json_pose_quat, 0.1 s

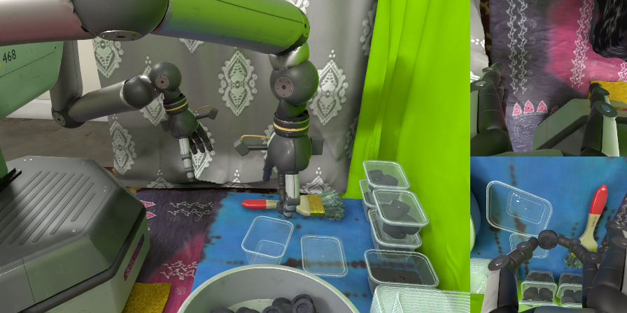R 606 -56 88, 0 0 -100, -18 98 0, 29, tips 0 -25 145, 23 88 140, 0 21 147, -23 87 140. L 379 226 8, 27 0 -96, 0 -100 0, 126, tips 0 76 145, 23 -74 147, 0 -74 147, -23 -74 147. Camera 573 -658 509, -9 87 -48, 99 10 0
{"right": {"position": [0.606, -0.056, 0.088], "rotation": [0.002, -0.092, 0.996, 0.002], "gripper": 0.029, "thumb": [0.000, -0.025, 0.145], "index": [0.023, 0.088, 0.140], "middle": [0.000, 0.021, 0.147], "ring": [-0.023, 0.087, 0.140]}, "left": {"position": [0.379, 0.226, 0.008], "rotation": [0.000, 0.990, -0.002, 0.138], "gripper": 0.126, "thumb": [0.000, 0.076, 0.145], "index": [0.023, -0.074, 0.147], "middle": [0.000, -0.074, 0.147], "ring": [-0.023, -0.074, 0.147]}}

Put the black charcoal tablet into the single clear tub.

{"right": {"position": [0.585, -0.092, 0.090], "rotation": [-0.003, -0.131, 0.991, 0.002], "gripper": 0.014, "thumb": [0.000, -0.020, 0.143], "index": [0.023, 0.087, 0.140], "middle": [0.000, 0.014, 0.144]}}
